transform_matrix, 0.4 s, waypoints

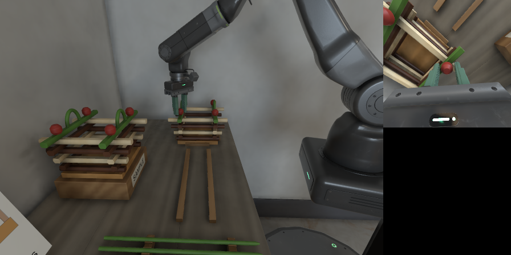R 627 -83 147, 0 0 -100, 42 91 0, 32. Base. Camera 331 597 397, 31 -86 -40, -94 -34 -1
matrix: -0.906 0.423 0.003 0.627 0.423 0.906 -0.003 -0.083 -0.004 -0.001 -1.000 0.147; gripper: 0.032
base: 0.000 0.000 0.000

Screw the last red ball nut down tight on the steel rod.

matrix: -0.911 0.413 0.000 0.627 0.413 0.911 -0.002 -0.083 0.000 -0.002 -1.000 0.147; gripper: 0.013
